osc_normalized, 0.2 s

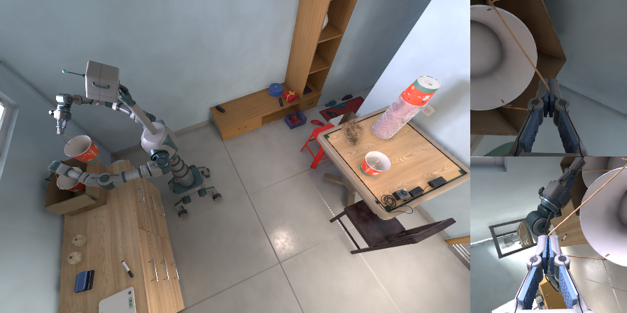R 532 -162 1391, 53 68 -51, -31 -40 -86, 0. L 732 -77 1170, 54 -53 -65, 46 -46 76, 0. Base. Camera -210 1060 2314, -17 -49 -86, -90 43 -6

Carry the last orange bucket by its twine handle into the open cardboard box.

[0.000, 0.000, 0.000, 0.000, 0.000, 0.000, 1.00, -0.007, 0.001, -0.181, 0.069, 0.056, -0.001, 1.00, 0.000, 0.000, 0.000]
